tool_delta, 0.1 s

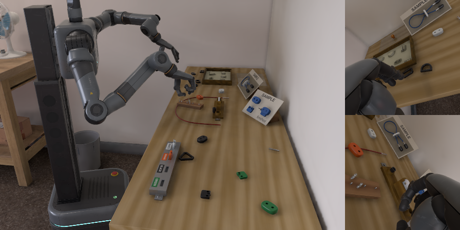R 63 497 1349, 20 97 -14, 91 -13 39, 6, tips 17 31 108, 25 62 109, 6 44 74, -13 40 66. L -38 443 1807, 0 100 0, -98 0 -18, 96, tips 17 13 122, 29 -106 123, 6 -107 125, -18 -107 121. Base. Camera 592, -1 40 91, 100 2 0

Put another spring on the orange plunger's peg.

R543524513498501493501t500500500i499499500m500500500r500500500 L500500500
